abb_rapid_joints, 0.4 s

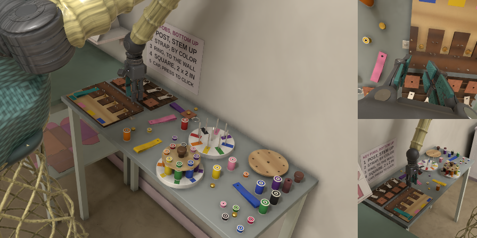R joints 107 7 36 106 98 37 -75, 631 17 83, -1 0 -100, 34 94 -1, 40. Torso joints 845. Base. Camera -363 -900 905, 68 46 -57, 60 -79 7
MoveAbsJ [107.2,7.4,35.8,105.7,98.0,36.8,-74.7], vmax, fine, tool0;
g_MoveTo 39.6;
Set_torso [844.9];
Set_base [0.0,0.0,0.0];

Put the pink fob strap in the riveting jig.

MoveAbsJ [108.0,16.0,31.2,106.6,97.0,35.2,-77.3], vmax, fine, tool0;
